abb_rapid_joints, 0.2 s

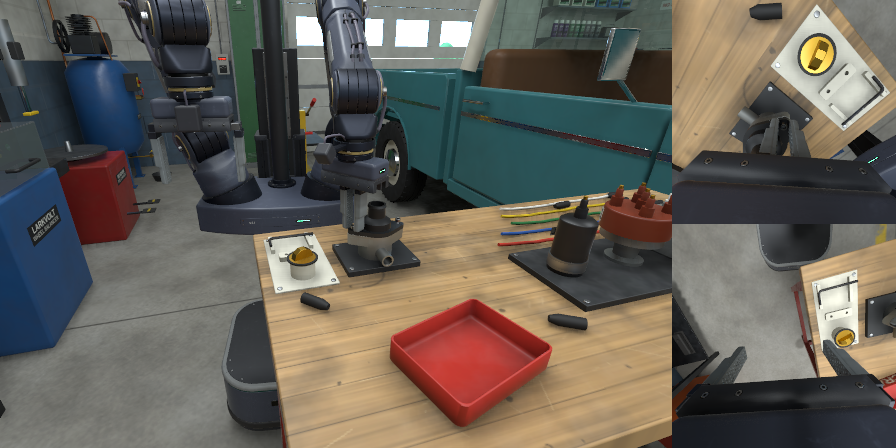R joints -30 29 -11 81 -14 78 24, 483 -106 1016, 0 0 -100, 0 100 0, 110. L joints -43 39 -45 91 7 61 137, 492 145 920, 0 0 -100, -71 -71 0, 15. Torso joints 447. Base. Camera 1081 47 1187, -91 10 -41, 11 99 0
T_ROB_R: MoveAbsJ [-29.5,28.7,-10.6,80.6,-14.1,78.4,23.7], vmax, fine, tool0;
T_ROB_R: g_MoveTo 110.0;
T_ROB_L: MoveAbsJ [-43.4,39.5,-44.9,90.5,7.4,61.5,136.6], vmax, fine, tool0;
T_ROB_L: g_MoveTo 14.5;
Set_torso [446.6];
Set_base [0.0,0.0,0.0];

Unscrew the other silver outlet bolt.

T_ROB_L: MoveAbsJ [-39.1,36.5,-37.5,90.0,1.8,62.2,112.3], vmax, fine, tool0;
Set_base [0.1,0.0,0.0];
